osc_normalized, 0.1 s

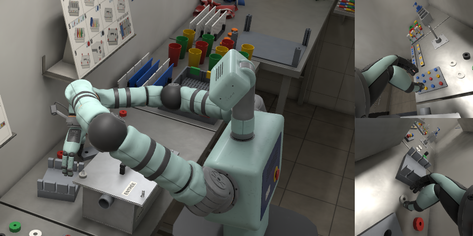R 609 -73 43, 0 0 -100, 8 100 0, 33, tips 12 17 104, 20 62 105, 6 62 105. L 460 229 251, 0 0 -100, 34 -94 0, 30, tips 13 -18 105, 21 -60 105, 6 -60 105. Base. Camera -190 1382 1256, 25 -81 -53, -93 -36 11

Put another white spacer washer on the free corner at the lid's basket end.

[0.003, -0.006, -0.055, -0.015, 0.003, -0.014, 0.18, 0.000, 0.000, 0.000, 0.000, 0.000, 0.000, 0.000, 0.000, 0.000, 0.000, 0.000, 0.000, 0.000, 0.000, 0.000, 0.25, 0.000, 0.000, 0.000, 0.000, 0.000, 0.000, 0.000, 0.000, 0.000, 0.000, 0.000, 0.000]
